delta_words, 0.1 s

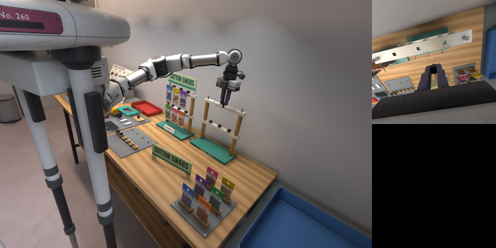R 227 299 879, -2 100 -1, 70 0 -72, 15. Base. Camera 1404, 4 45 89, 100 -10 0

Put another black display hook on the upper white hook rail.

R right 46 up 2 away 4 tipaway 0 close 15 B500500500
